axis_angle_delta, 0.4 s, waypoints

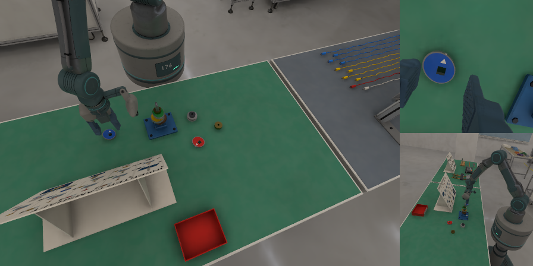R 355 -375 56, 3 9 -100, 30 95 9, 55. Base. Camera 828 -401 746, -33 34 -88, 62 78 7

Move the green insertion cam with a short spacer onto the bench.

position: 4.9 10.5 12.2; rotation: 0.86 0.50 0.08 0.3
base: 0.0 0.0 0.0
